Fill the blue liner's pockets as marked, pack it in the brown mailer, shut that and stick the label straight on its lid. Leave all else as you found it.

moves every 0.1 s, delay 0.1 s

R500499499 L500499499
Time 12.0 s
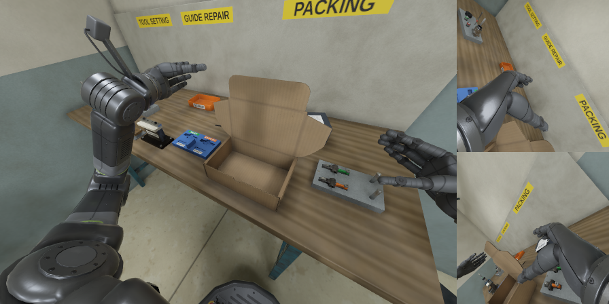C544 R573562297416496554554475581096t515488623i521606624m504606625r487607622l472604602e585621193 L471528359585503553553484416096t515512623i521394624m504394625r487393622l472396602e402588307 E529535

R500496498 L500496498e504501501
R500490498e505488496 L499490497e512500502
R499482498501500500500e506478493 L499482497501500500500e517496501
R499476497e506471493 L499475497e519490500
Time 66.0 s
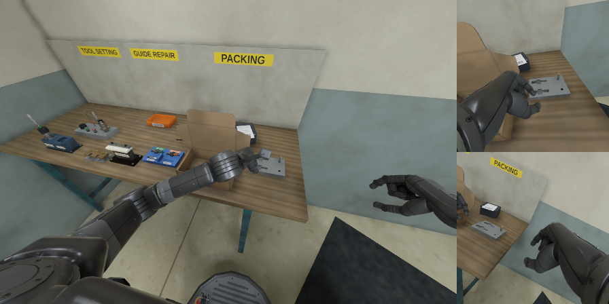C543 R593589295477587544516459590019t515523625i515570626m506544574r490540566l479539560e615591183 L528612340555583509499511401009t515470624i515436625m507457574r490460566l479461560e432610301 E514542

L537518521496497488500e528510494
L530516531497497490500e525503499
L522513538497497492500e522497503
L517511542498497494500e520493506
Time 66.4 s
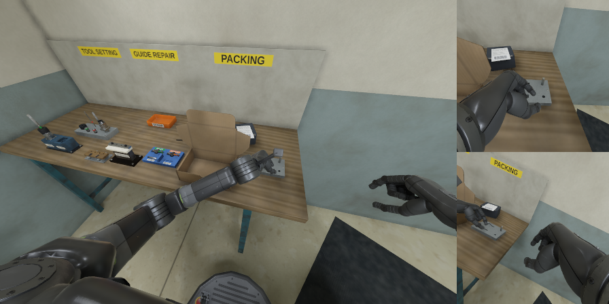C543 R593589295477587544517459590019t515523625i515570626m506544574r490540566l479539560e615591183 L544620349567574506504504400009t515470624i515436625m507457574r490460566l479461560e443612300 E514542

L515510542498498495500e520491508
L512509536499498495500e518492507
L508505528499498496500
L504503518
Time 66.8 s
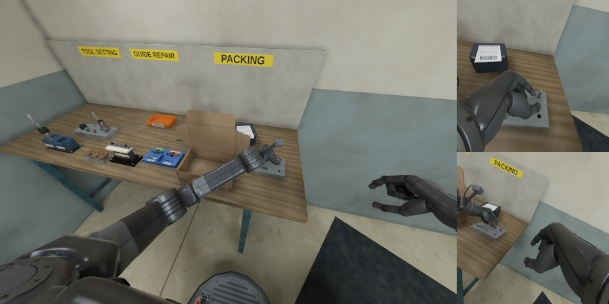C543 R593589295477587544517459590019t515523625i515570626m506544574r490540566l479539560e615591183 L552624364572569506507501400009t515470624i515436625m507457574r490460566l479461560e450609302 E514542

L501500508500499499500
hold
hold
L498499500
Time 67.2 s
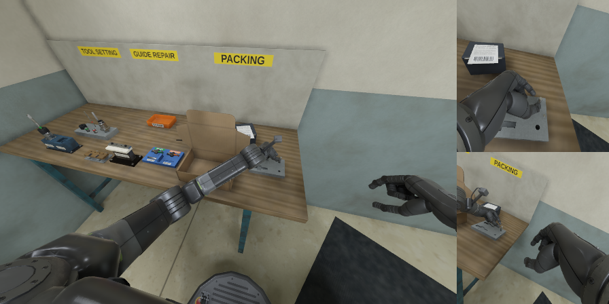C543 R593589295477587544516459590019t515523625i515570626m506544574r490540566l479539560e615591183 L553624367573568506508500400009t515470624i515436625m507457574r490460566l479461560e451608302 E514542

hold
L498499500
L497499500
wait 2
L499499500
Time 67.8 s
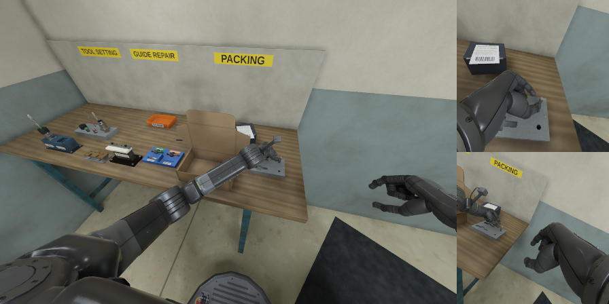C543 R593589295477587544516459590019t515523625i515570626m506544574r490540566l479539560e615591183 L552624367573568506508500400009t515470624i515436625m507457574r490460566l479461560e451608302 E514542

hold
L501501501
L505504501
L508507501
L509509501
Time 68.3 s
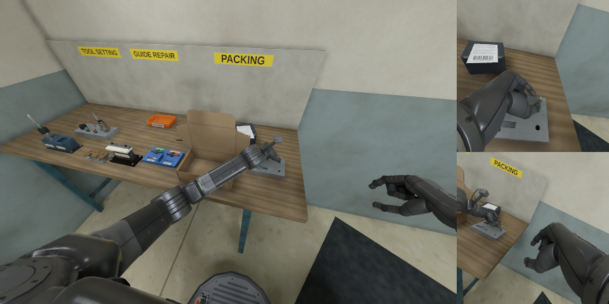C543 R593589295477587544516459590019t515523625i515570626m506544574r490540566l479539560e615591183 L554626368573568506508500400009t515470624i515436625m507457574r490460566l479461560e453608302 E514542

L508508501
L504504500500501500500
L500500500
L498499500500500500500
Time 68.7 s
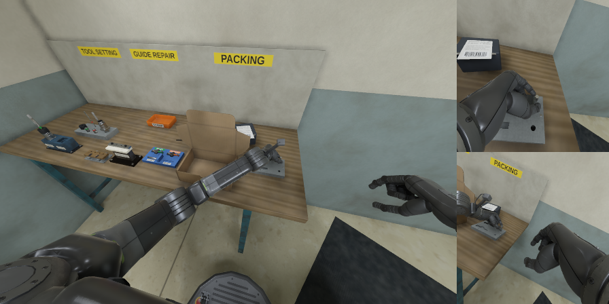C543 R593589295477587544517459590019t515523625i515570626m506544574r490540566l479539560e615591183 L556629368573568506508500400009t515470624i515436625m507457574r490460566l479461560e455608302 E514542

hold
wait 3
L500499500
hold
hold
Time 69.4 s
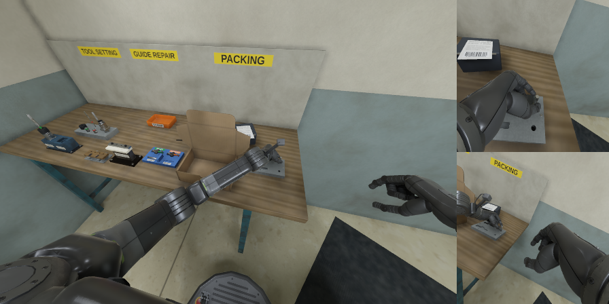C543 R593589295477587544516459590019t515523625i515570626m506544574r490540566l479539560e615591183 L557629368573568506508500400009t515470624i515436625m507457574r490460566l479461560e455608301 E514542

hold
Lt500495500i500504500
hold
Lt500495500i501504500
Lt500495500i501504500
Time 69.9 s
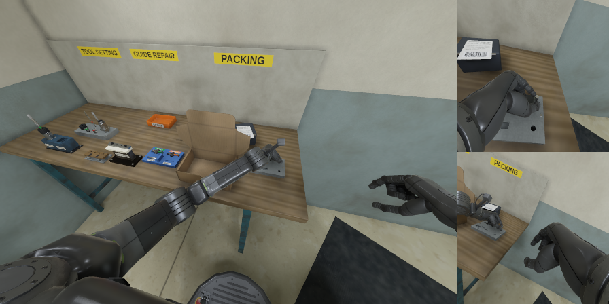C543 R593589295477587544516459590019t515523625i515570626m506544574r490540566l479539560e615591183 L557629368573568506508500400003t515466624i516440625m507457574r490460566l479461560e455608301 E514542

Lt500495500i501504500
Lt500495500i500504500
Lt500498499i500502499
L499499500t500494497i500506497m500500498r500500499l500500498
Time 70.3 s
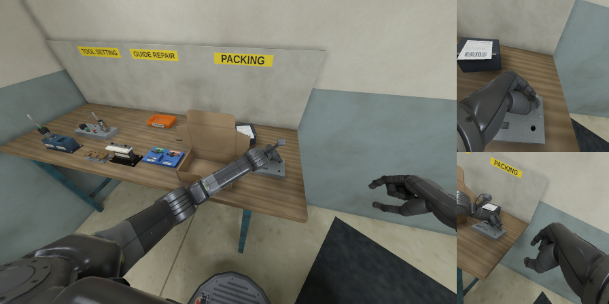C543 R593589295477587544516459590019t515523625i515570626m506544574r490540566l479539560e615591183 L557628368573568506508500400000t515464625i516442625m507457574r490460566l479461560e455608302 E514542

Lt501489496i502510496m500500497r500500497l501500497
Li502510497m500500497
L499495500m500500497r500500497l501499497
L499487500m500500497r500500497
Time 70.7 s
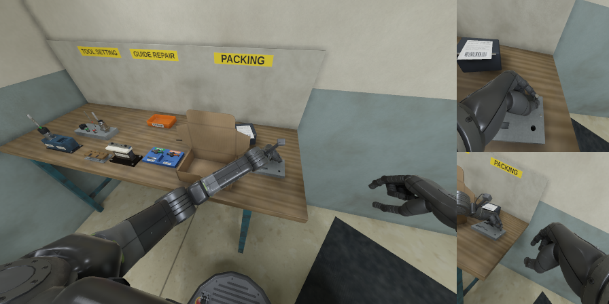C543 R593589295477587544517459590019t515523625i515570626m506544574r490540566l479539560e615591183 L557627368573568506508500400000t515463624i516442625m507457570r490460562l479461556e455608302 E514542

L497481496m500500497l501500498
L491480486501501502500m500500497r500500497l500500498
L484483473502501503500e481505499
L477487461502502505500i501510496m500500497r500499497l500500498
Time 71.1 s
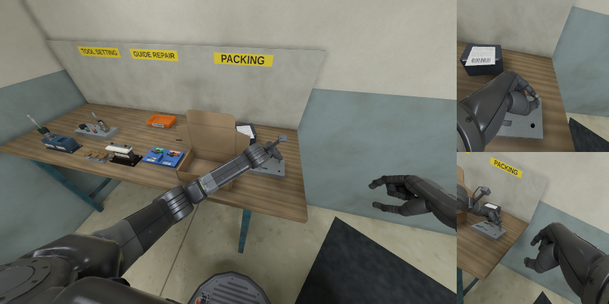C543 R592589295477587544517459590019t515523625i515570626m506544574r490540566l479539560e615591183 L553621362571570506507502400000t515463624i517442625m507456567r490460559l479460554e451609302 E514542

L472490454502502506500
L468489453503503507500m500500497r500499498l500499498
L464488459504503509500e468504496
L457485470504503511500e466495503
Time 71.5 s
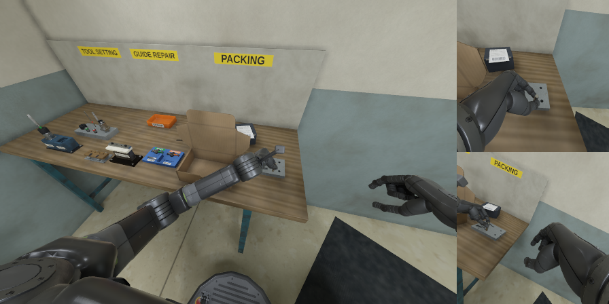C543 R593589295477587544516459590019t515523625i515570626m506544574r490540566l479539560e615591183 L538616343563578508503508400000t515463624i516443625m507456564r490459557l478460552e438613299 E514542

L451482482504504513500m500499499r500499499l500499499e464488507
L448480493504504515500e464482509
L447480500504504515500e463477510
L446482503504503515500t501489496r499498499l500499500e463476509
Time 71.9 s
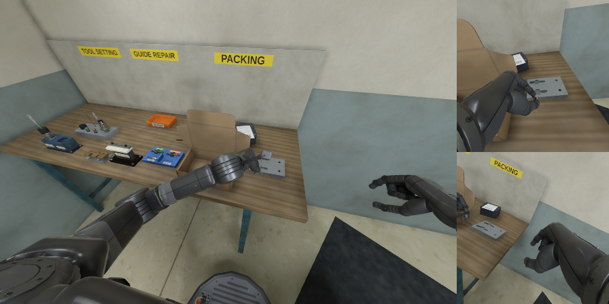C543 R593589295477587544516459590019t515523625i515570626m506544574r490540566l479539560e615591183 L519609340549587511497514401000t515463624i516443625m507455563r490458556l478459551e423606303 E514542

L446485504503503516500e462476505
L446488507503502516500e462476501
L445491509503502515500e460476496
L445497511503501515500e460478492
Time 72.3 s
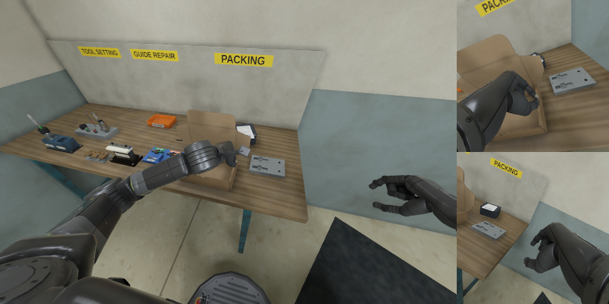C543 R593589295477587544516459590019t515523625i515570626m506544574r490540566l479539560e615591183 L496605343529595515490518402000t515462624i516443625m507455563r489457556l478458551e407597303 E514542

L445499512503500514500e461478489
L445500513503500514500e462478485
L446501513502500515500e465478484
L447501513502500515500e467477482
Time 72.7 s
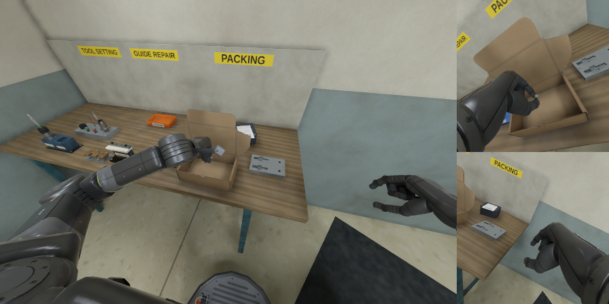C543 R593589295477587544516459590019t515523625i515570626m506544574r490540566l479539560e616591183 L473605349509598519486520403000t515462624i516443625m507455563r489457556l478458551e391587298 E514542

L446502513502500515500e468477480
L446503513502500514500e470477478
L448505514502500515500
L451509518501500516500
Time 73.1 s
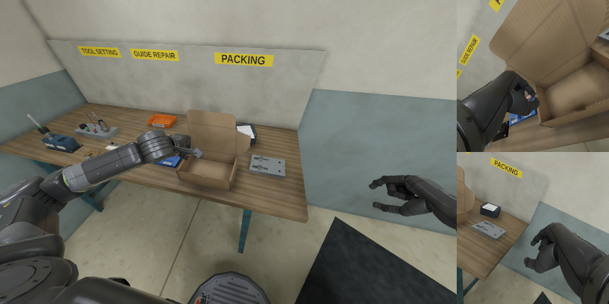C543 R593589295477587544516459590019t515523625i515570626m506544574r490540566l479539560e616591183 L450606355488597522481520404000t515462624i516443625m507455563r489457556l478458551e379578290 E514542

L456516521499501517500
L463523524496501517500
L471528526495501517500
L480530527494501516500
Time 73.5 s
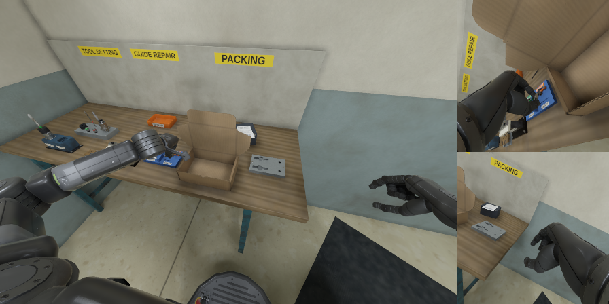C543 R593589295477587544516459590019t515523625i515570626m506544574r490540566l479539560e616591183 L433615365466592519476511404000t515462624i516443625m507455563r489457556l478458551e378577288 E514542

L486528525494502515500
L491522519495501511500
L494514512497501507500
L498506505
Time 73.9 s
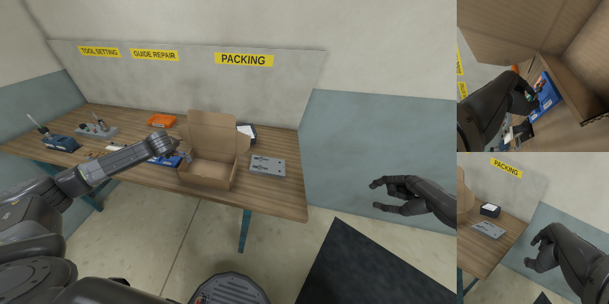C543 R593589295477587544516459590019t515523625i515570626m506544574r490540566l479539560e616591183 L428625373451586513473500404000t515462624i516443625m507455563r489457556l478458551e384582293 E514542

hold
hold
L500499500
L500500500
L500505500501500501500
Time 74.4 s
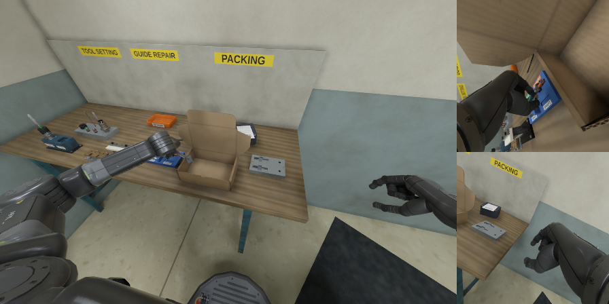C543 R593589295477587544516459590019t515523625i515570626m506544574r490540566l479539560e616591183 L428625373450586514473500404000t515462624i516443625m507455563r489457556l478458551e384582293 E514542

L500511499501500502500
L501514499500500502500
L501512499
L499508500
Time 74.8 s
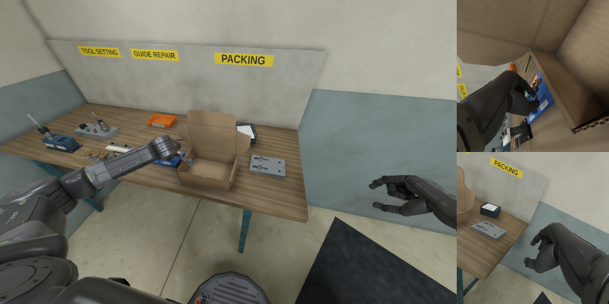C543 R593589295477587544516459590019t515523625i515570626m506544574r490540566l479539560e616591183 L428629373448585514473500404000t515462624i516443625m507455563r489457556l478458551e385584293 E514542

L496505501
L496503501
hold
hold
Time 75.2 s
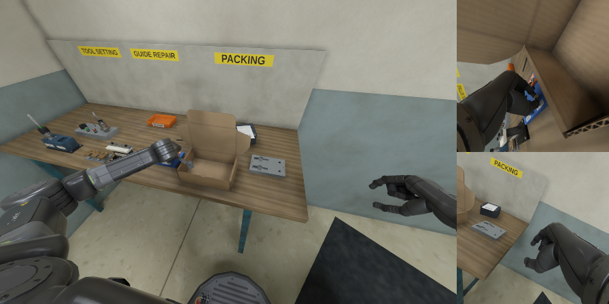C543 R593589295477587544516459590019t515523625i515570626m506544574r490540566l479539560e616591183 L427632373449585514473500404000t515462624i516443625m507455563r489457556l478458551e384584292 E514542

L500499501
Lt500491497i501508497
Lt500496499i500503499
L500499500t500501500i500499500
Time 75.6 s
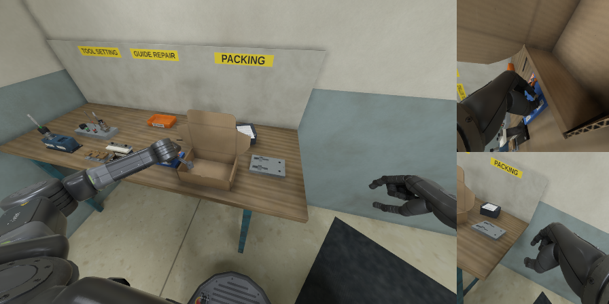C543 R593589295477587544516459590019t515523625i515570626m506544574r490540566l479539560e616591183 L427631373449585514473500404000t515462624i516442625m507455563r489457556l478458551e384584293 E514542

Li500499500
Lt500502500i500499500
Lt500502500i500498500
Lt500505500i499496500m500500501
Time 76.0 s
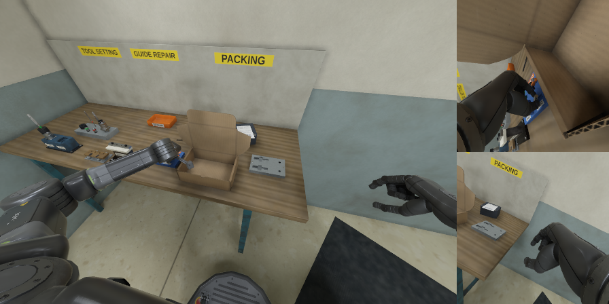C543 R593589295477587544516459590019t515523625i515570626m506544574r490540566l479539560e616591183 L427631373449585514473500404002t515465624i516441625m507455563r489457556l478458551e384584292 E514542

Lt500507500i499494500m500501505r500501502l500500503
Lt500506500m500501504r500502506l500501504
Lt500504500m499501507r500502504l501503506
Lr500502506l501502503
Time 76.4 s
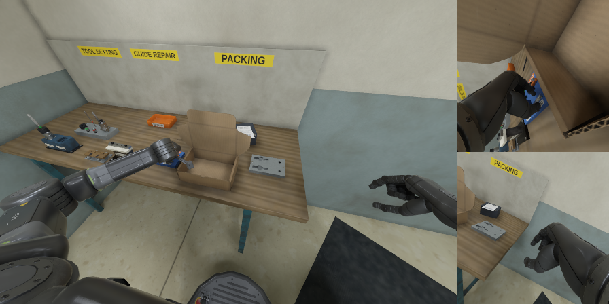C543 R593589295477587544516459590019t515523625i515570626m506544574r490540566l479539560e616591183 L427631373449585514473500404011t515471624i515435625m507456567r490458560l477459554e384584293 E514542

Li500499500m500500505r500501505l501500502
L500499500l501500502
L500492500m500500502
L500484500m500499502r500500501
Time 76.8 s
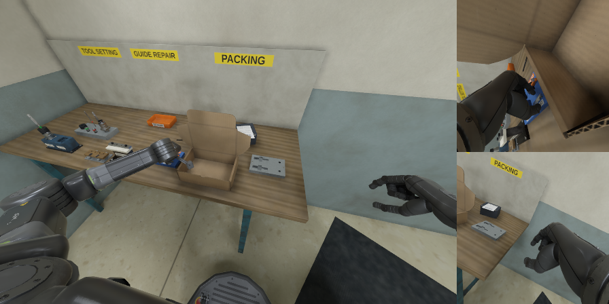C543 R593589295477587544516459590019t515523625i515570626m506544574r490540566l479539560e616591183 L427631373449585514473500404012t515472624i515433625m507457573r490460565l478460558e384584293 E514542

L497479501500500498500l500500501e495488501
L494479502500500496500
L488485504500500492500
L484493505499500489500l501501501
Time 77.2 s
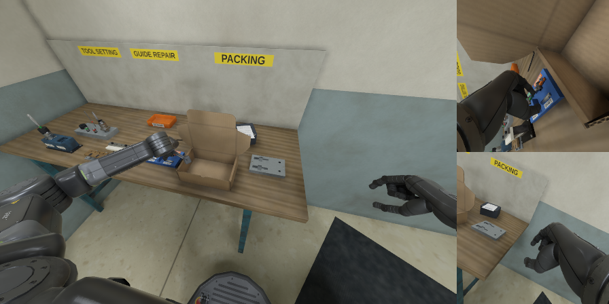C543 R593589295477587544516459590019t515523625i515570626m506544574r490540566l479539560e616591183 L426623373452586515473501404013t515472624i515433625m507456574r490460566l478460559e381579291 E514542

L481498505499500487500
L482498505499501487500
L482498505499501487500
L483498505499500488500
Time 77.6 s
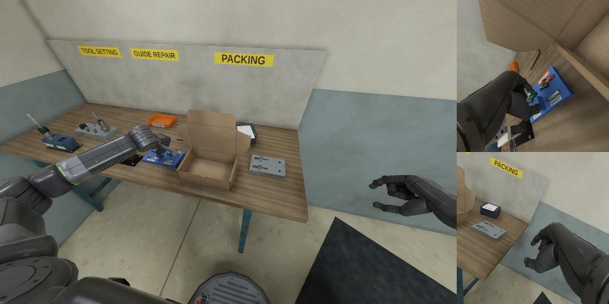C543 R593589295477587544516459590019t515523625i515570626m506544574r490540566l479539560e616591183 L419622376468594513473504404013t515472624i515433625m507456574r490460566l479461560e375574286 E514542

L486498504500500490500
L490499503500500492500
L494499502
hold
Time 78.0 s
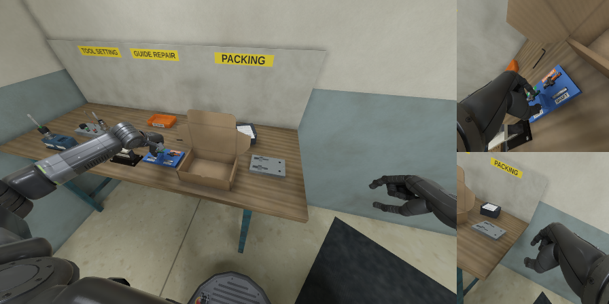C543 R593589295477587544516459590019t515523625i515570626m506544574r490540566l479539560e616591183 L414622377481597512473507404013t515472624i515433625m507456574r490460566l479461560e373571283 E514542

hold
L501499501500500500500
hold
Lt500506500i500495500
Lt500511500i500490500
Lt500513500i500487500
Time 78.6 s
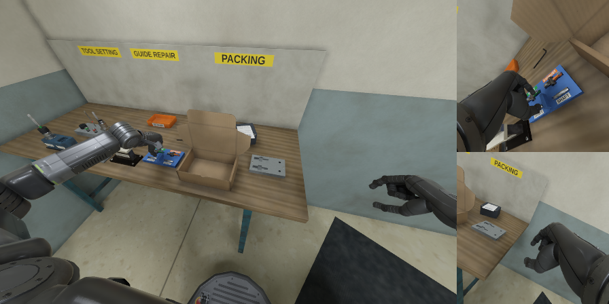C543 R593589295477587544516459590019t515523625i515570626m506544574r490540566l479539560e616591183 L414622377482598512474507404020t515477624i515429625m507456574r490460566l479461560e373571283 E514542

hold
hold
hold
hold
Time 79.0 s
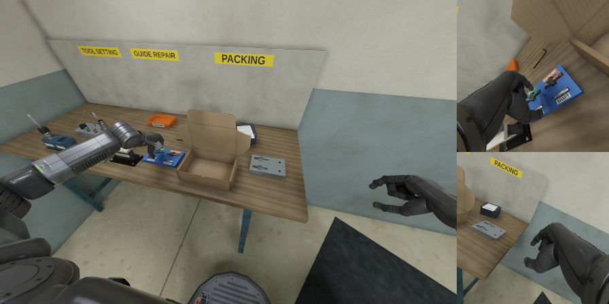C543 R593589295477587544516459590019t515523625i515570626m506544574r490540566l479539560e616591183 L414622377482598512474507404034t515486624i515420625m507456574r490460566l479461560e373571283 E514542

hold
L500502500
L500507500
L500511500
L500513501
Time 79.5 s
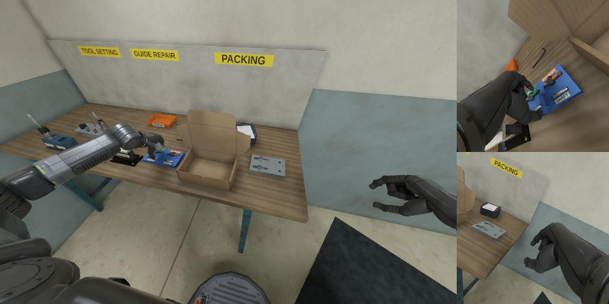C543 R593589295477587544516459590019t515523625i515570626m506544574r490540566l479539560e616591183 L414624377482598512473507404034t515486624i515420625m507456574r490460566l479461560e373572283 E514542

L500513501
L500512501
L500510500
hold
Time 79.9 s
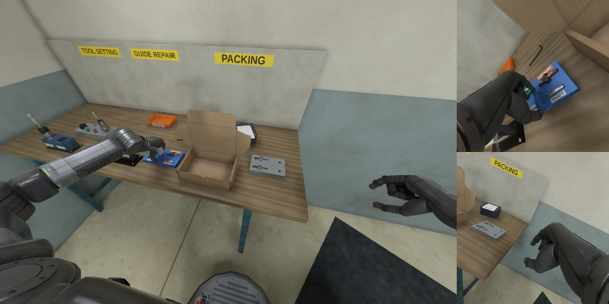C543 R593589295477587544516459590019t515523625i515570626m506544574r490540566l479539560e616591183 L414630377482598512474507404034t515486624i515420625m507456574r490460566l479461560e373574283 E514542

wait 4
L501499501
hold
hold
hold
Lt500494500i500505500
hold
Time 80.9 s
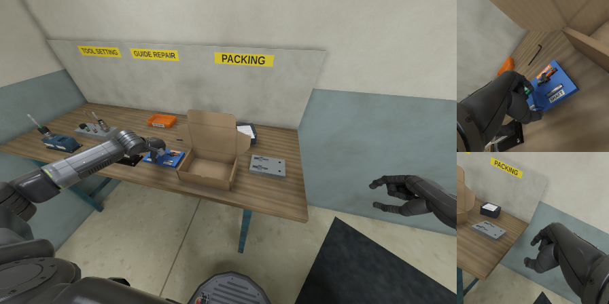C543 R593589295477587544516459590019t515523625i515570626m506544574r490540566l479539560e616591183 L414630378482598512474507404032t515485624i515420625m507456574r490460566l479461560e374574283 E514542

Lt500494500i500505500
Lt500496500i500504500
Lt500496500i500504500
Lt500499500i500502500
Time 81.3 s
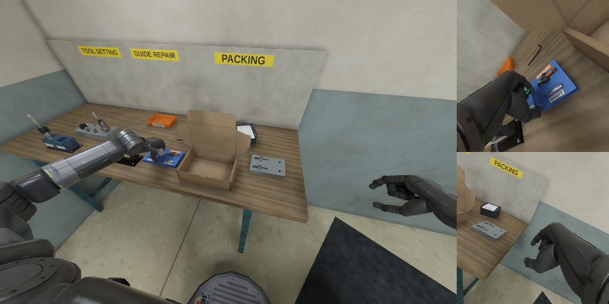C543 R593589295477587544516459590019t515523625i515570626m506544574r490540566l479539560e616591183 L414630378482598512473507404024t515480624i515426625m507456574r490460565l479461559e374574283 E514542

Lt501490498i501510498m500500498r500500498l500499498
Lt501482496i502518496m500500497r500500497l500500497
L501496500t502478494i503522494m500500497l501500497
L501485498i503521495m500500497r500500497l501499497
L501472493t502477494i503523494m500500497r500500497l501499498
L500462486m500500497l500500498
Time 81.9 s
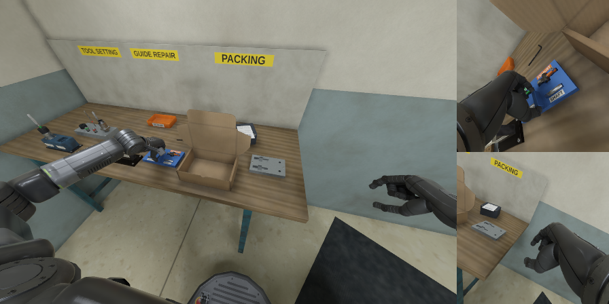C543 R593589295477587544516459590019t515523625i515570626m506544574r490540566l479539560e616591183 L414626377482598512473507404022t515478624i516427625m507456570r490460562l479460556e373572282 E514542

L504458480m500500497r500499497l500500498
L512458478
L524466479m500500497r500499497l500499498
L537480483
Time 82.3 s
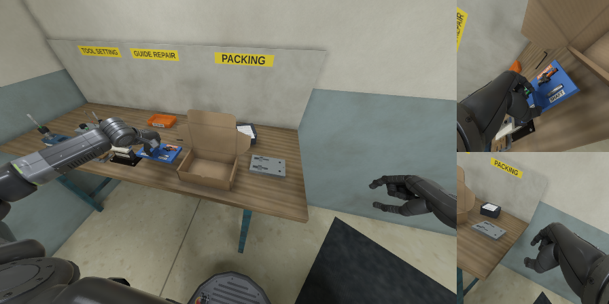C543 R593589295477587544516459590019t515523625i515570626m506544574r490540566l479539560e616591183 L417610369482598512474507404022t515478624i516427625m507456567r490459559l479460553e369565279 E514542

L547492488m500500497r500499498l500499498
L552499490e518519525
L553500491
L552499491m500499499r500499499
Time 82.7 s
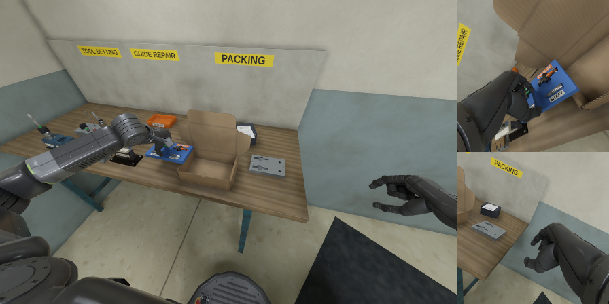C543 R593589295477587544516459590019t515523625i515570626m506544574r490540566l479539560e616591183 L436608363482598512473507404022t515478624i516427625m507456564r490458557l478459551e376573288 E514542

L553500490
L552500490
L551500490
L549501490
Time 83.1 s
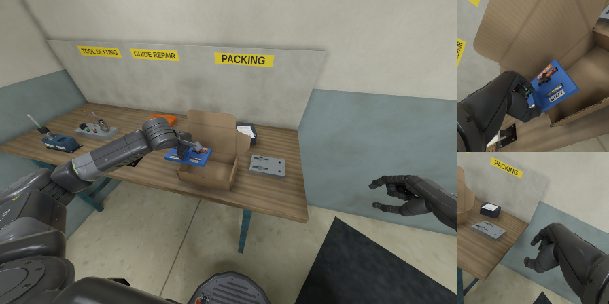C543 R593589295477587544516459590019t515523625i515570626m506544574r490540566l479539560e616591183 L457608358482598512474507404022t515478624i516427625m507455563r490458556l478459551e391582300 E514542

L543500492
L533499494e527506517
L521499495
L509499498
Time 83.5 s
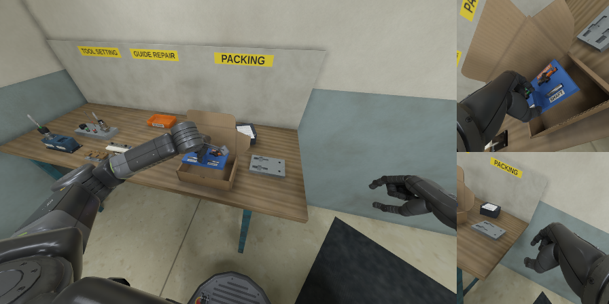C543 R593589295477587544517459590019t515523625i515570626m506544574r490540566l479539560e615591183 L473608354481598512473507404022t515478624i516427625m507455563r490458556l478459551e402585307 E514542

hold
hold
hold
hold
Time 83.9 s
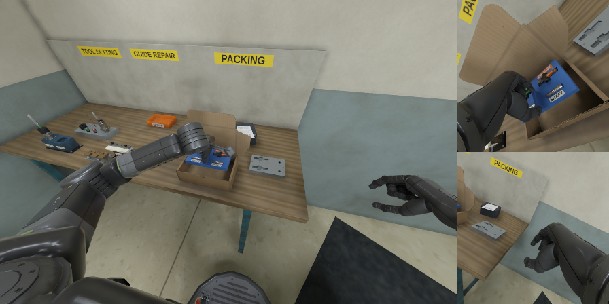C543 R593589295477587544516459590019t515523625i515570626m506544574r490540566l479539560e616591183 L475609354481598512474507404022t515478624i516427625m507455563r490458556l478459551e403586307 E514542

hold
L499499499
hold
Lt503478494r500499499l500499500
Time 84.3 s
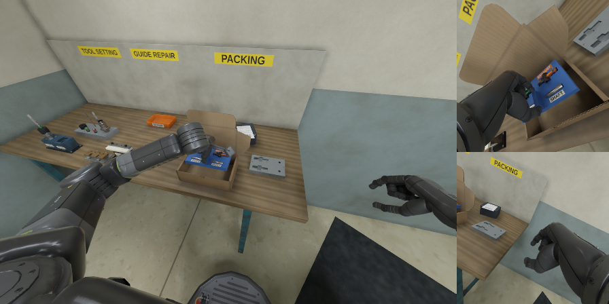C543 R593589295477587544516459590019t515523625i515570626m506544574r490540566l479539560e615591183 L475609354482598512473507404022t515478624i516427625m507455563r490458556l478459551e403586307 E514542

hold
hold
L498508500
L498518500500499500500
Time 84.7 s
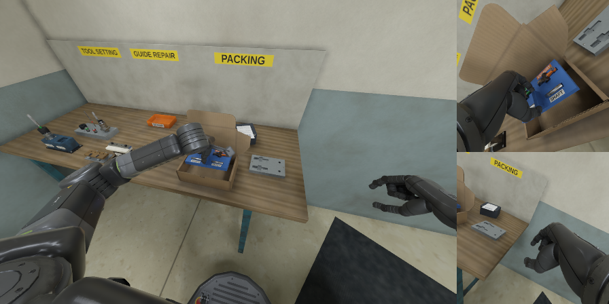C543 R593589295477587544516459590019t515523625i515570626m506544574r490540566l479539560e615591183 L474610354482598512473507404022t516478624i516427625m507455563r490457555l478458551e403586307 E514542

L498527500
L499530501
L499531500
L499528500
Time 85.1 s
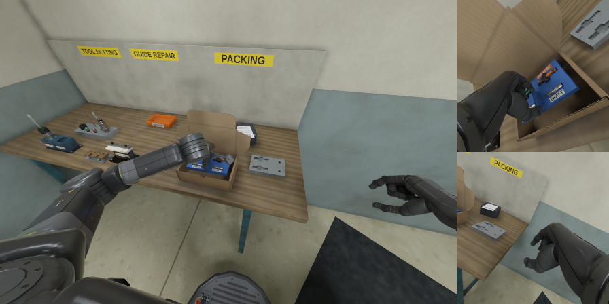C543 R593589295477587544516459590019t515523625i515570626m506544574r490540566l479539560e615591183 L474621354481598511474506404022t516478624i516427625m507455563r490457555l478458551e402591303 E514542

L500521500
L500514500
L500506500
hold
